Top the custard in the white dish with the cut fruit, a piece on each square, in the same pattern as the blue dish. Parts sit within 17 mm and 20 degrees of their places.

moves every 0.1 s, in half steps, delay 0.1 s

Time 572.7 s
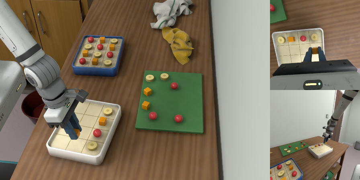C542 R454694416524597494476500403020e386567449

R498538499
R498538499
R498530501
R500518500500500500508
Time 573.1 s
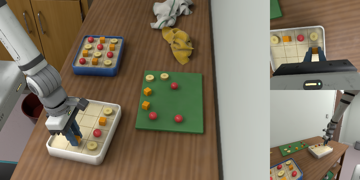C542 R454702416524597494476500403020e391570446

R500508500
R500502500
hold
hold
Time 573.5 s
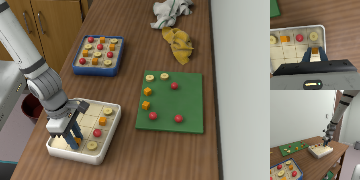C542 R454704416524597494476500403028e393571445

hold
R500478500
R504456505500500500517
R518442526501500502500
R535444551501500504500
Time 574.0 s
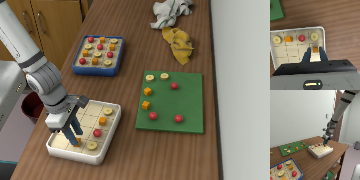C542 R454698417524597494476500403028e390569447

R551460571500500506500
R558480584502500508500
R562494591502500508500
R564500590502500508500
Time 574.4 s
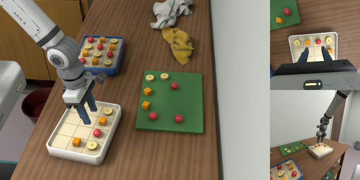C542 R465690433519598495476500403045e389567454

R562500591504500507500
R562500591504500507500
R562502591502500508500
R562502591503500510500
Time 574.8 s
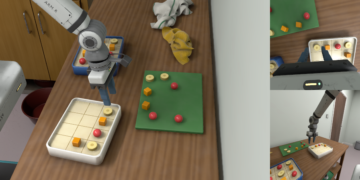C542 R479690453513599496476499403045e399571460

R562500591505500509500
R562500591504500507500
R562504591504500507500
R562508589502500508500
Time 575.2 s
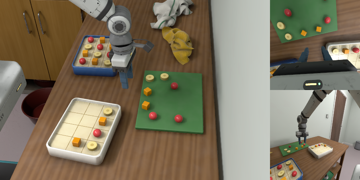C542 R492690473507600498475499403045e411578468

R561512587502500508500
R556518584504500505500
R549524572503500503500
R538528554
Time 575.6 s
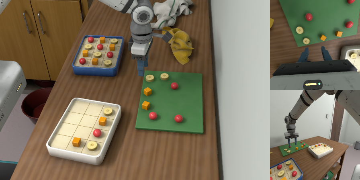C542 R504694491501600499475500403045e423588476

R524526533501500502500
R511522518
R506512507
hold
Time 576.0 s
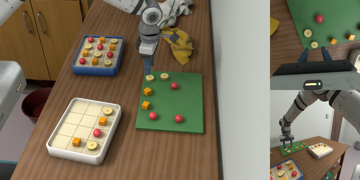C542 R509699498499600499475499403045e429595481

hold
hold
hold
R500514500
R499530498
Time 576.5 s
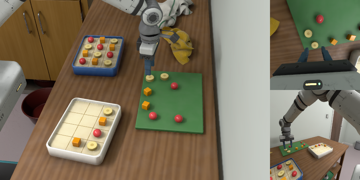C542 R509699498500600500475500403045e430596481

R499540498
R499540498500500500497
R498532501500500500496
R500522500
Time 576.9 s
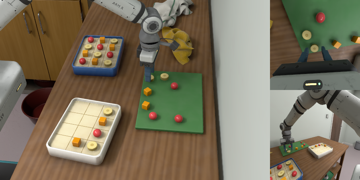C542 R509708498499600499475499403045e432599481

R500508500502500499497
hold
R500498500500500500497
hold
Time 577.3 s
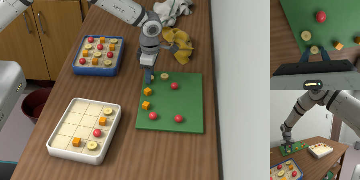C542 R509710498500600500475500403035e433600481

R500500500500500500497
hold
R500500500500500500497
hold
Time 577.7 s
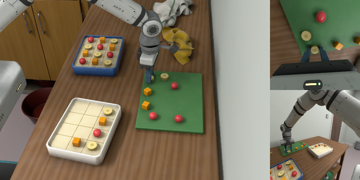C542 R509710498500600500475500403030e433600481

hold
R500478500
R497454497500500500497
R485428483499500498496
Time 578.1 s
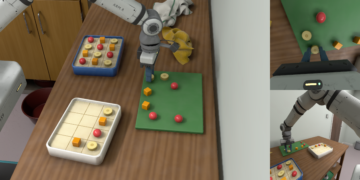C542 R509707498500600500475500403029e433600481

R472418466500500500509
R456430444500500500497
R442456425500500500496
R433480413500500500509
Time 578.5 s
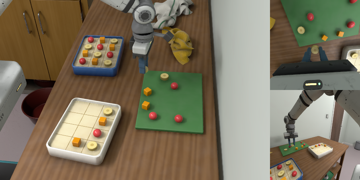C542 R502692488500600500475500403027e424589477

R430492411
R430498411499500502497
R430498411499500502509
R430498411
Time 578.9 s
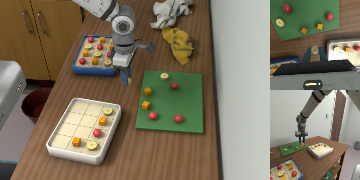C542 R487690469500600500475500403028e413579468

R430498411
R430500411
R430502411
R433504413500500500500
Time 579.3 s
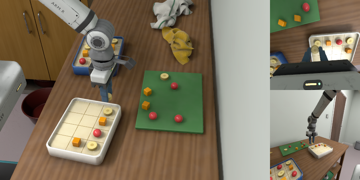C542 R472690450500600500475500403027e403573460

R434506417
R443510427
R453512442
R469512461
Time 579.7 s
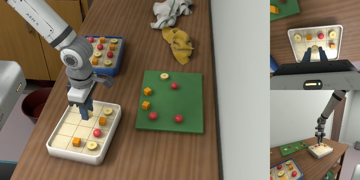C542 R459692433500600501475501403027e395570453

R481512476
R493508489
R499502496
hold
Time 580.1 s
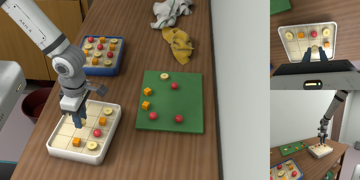C542 R456694428500600500475500403027e394570451

hold
R500514500
R500530500
R500540500
R499540498
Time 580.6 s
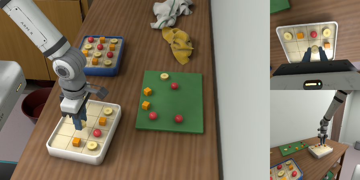C542 R456697428500600500475500403027e396571450

R499530498
R500520500500500500511
hold
R498502501
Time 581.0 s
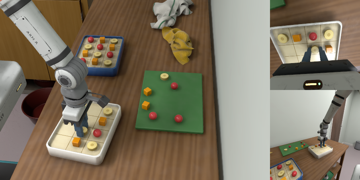C542 R456704428500600500475500403027e401573448

hold
R500500500
hold
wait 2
R500482500
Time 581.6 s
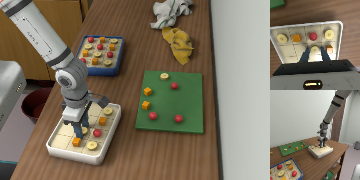C542 R456704428500600500475500403038e401574448

R504460501500500500503
R524444510
R548440518
R578456526
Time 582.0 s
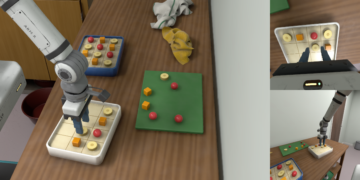C542 R458697429500600500475500403041e397571450

R594476532
R599492535
R599500537
R599504535
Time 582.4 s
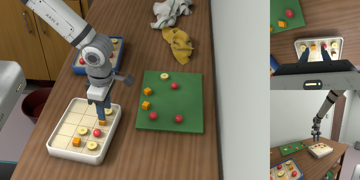C542 R476691435499600500475500403041e405575453

R601508535
R596514534
R590520533
R574526527
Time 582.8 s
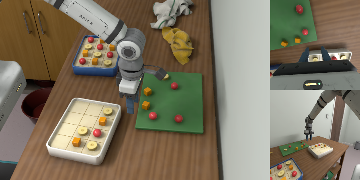C542 R497692443499600500475500403041e419585455

R555528520
R534524511
R518518505
R507510502
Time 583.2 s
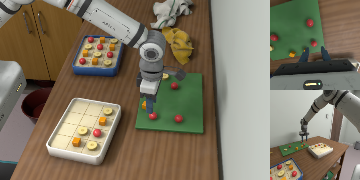C542 R510698448499600500475500403041e429594457

hold
hold
hold
R500500500
R500508500
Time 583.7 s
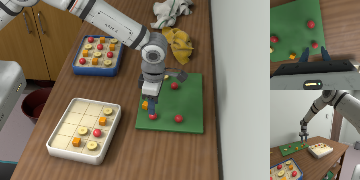C542 R511699448500600500475500403041e430596457

R500522500
R500534500
R500540500
R498536501500500500497
